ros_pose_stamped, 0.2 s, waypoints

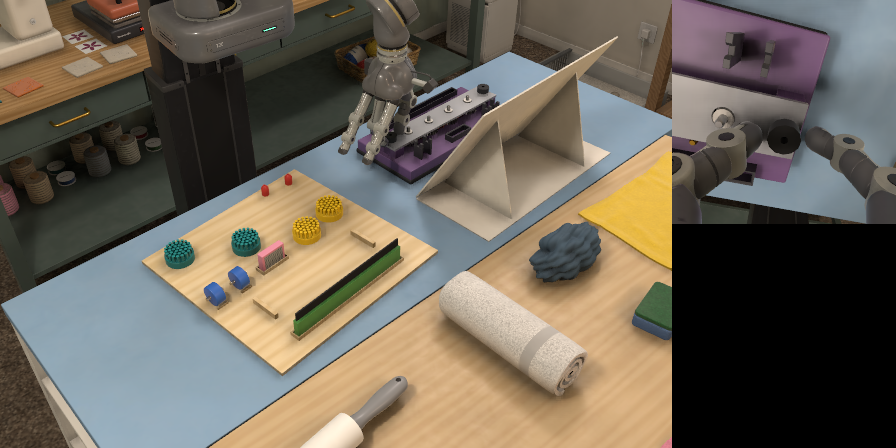R 493 188 945, 0 0 -100, 29 -96 0, 34, tips 0 -30 176, 30 123 159, 0 28 178, -30 125 157. Base. Camera 1562 -632 1808, -65 41 -64, 56 83 -4
pose: {position: {x: 0.4928, y: 0.1881, z: 0.9451}, orientation: {x: 0.989, y: 0.149, z: -0.002, w: 0.000}}
gripper: {position: 0.0341}
thumb: {thumb_x: 0.0000, thumb_y: -0.0299, thumb_z: 0.1761}
index: {index_x: 0.0303, index_y: 0.1231, index_z: 0.1585}
middle: {middle_x: 0.0000, middle_y: 0.0276, middle_z: 0.1781}
ring: {ring_x: -0.0303, ring_y: 0.1245, ring_z: 0.1571}
base: {forward: 0.0000, left: 0.0000, turn_left: 0.000}

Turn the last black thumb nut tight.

pose: {position: {x: 0.4928, y: 0.1883, z: 0.9446}, orientation: {x: 0.939, y: 0.343, z: -0.001, w: 0.001}}
gripper: {position: 0.0323}
thumb: {thumb_x: 0.0000, thumb_y: -0.0274, thumb_z: 0.1760}
index: {index_x: 0.0303, index_y: 0.1252, index_z: 0.1565}
middle: {middle_x: 0.0000, middle_y: 0.0251, middle_z: 0.1781}
ring: {ring_x: -0.0303, ring_y: 0.1244, ring_z: 0.1572}
base: {forward: 0.0001, left: 0.0000, turn_left: 0.000}
